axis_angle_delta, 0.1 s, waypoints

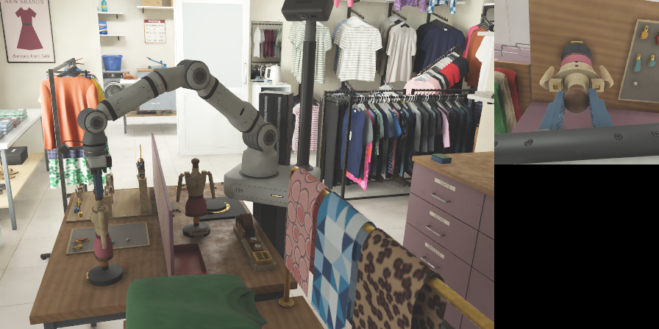R 638 -331 305, 0 0 -100, -69 -73 0, 30. Base. Camera 1669 549 786, -90 -34 -29, -36 93 2

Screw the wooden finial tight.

position: 0.1 0.0 0.1; rotation: 0.00 0.00 -1.00 17.2; gripper: 0.0
base: 0.0 0.0 0.0
